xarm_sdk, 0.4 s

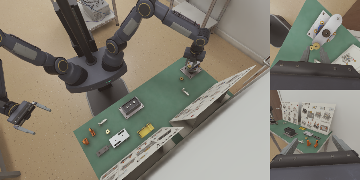R 406 -313 213, 68 71 -20, 73 -67 11, 110. L 386 569 116, 1 0 -100, 71 70 1, 30. Base. Camera 777 53 890, -43 15 -89, 41 91 -4
right.set_servo_cartesian([406.1, -312.5, 213.3, 151.3, -77.0, 75.5])
right.set_gripper_position(850)
left.set_servo_cartesian([386.2, 569.3, 116.3, 179.5, 0.5, 134.4])
left.set_gripper_position(236)
base.move(0.0, 0.0, 0.0)

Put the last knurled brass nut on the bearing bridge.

right.set_servo_cartesian([406.1, -312.8, 213.2, 151.3, -77.0, 75.5])
left.set_servo_cartesian([398.1, 530.8, 121.9, 176.7, 6.9, 145.8])
left.set_gripper_position(290)
